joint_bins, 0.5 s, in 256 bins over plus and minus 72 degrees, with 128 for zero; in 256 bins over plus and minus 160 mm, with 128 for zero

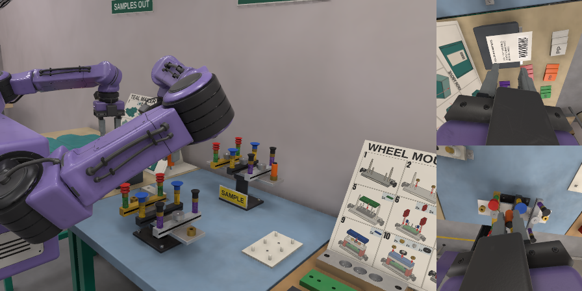R joints 127 34 76 102 -24 -111 78, 450 -94 203, 1 1 -100, 37 -93 0, 16. L joints 127 60 67 101 -30 -119 -26, 487 297 172, 0 0 -100, -97 26 0, 40. Torso joints 676. Base. Camera -80 -779 477, 69 67 -27, 70 -71 4

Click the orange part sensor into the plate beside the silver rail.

131 169 120 158 119 122 127 1 128 128 128 128 128 128 128 109 127 128 128 128
